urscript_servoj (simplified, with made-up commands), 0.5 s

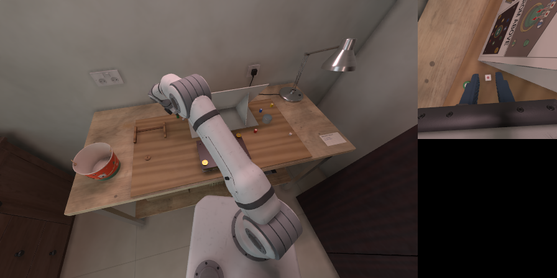R joints -41 57 69 -33 56 105, 644 377 889, 33 -32 -89, -70 -71 0, 27. Torso joints 521. Base. Head 5 54. Camera -3 156 1543, 59 5 -81, 8 -100 0
servoj([-0.7185, 1.0017, 1.1962, -0.5748, 0.9855, 1.8275])
rq_move(193)
set_torso([0.521])
set_base([0.000, 0.000, 0.0000])
set_head([0.0833, 0.9432])

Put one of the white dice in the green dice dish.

servoj([-0.7188, 1.0574, 1.1939, -0.5965, 0.9378, 1.8567])
set_base([0.000, 0.000, -0.0004])
set_head([0.0819, 0.9429])
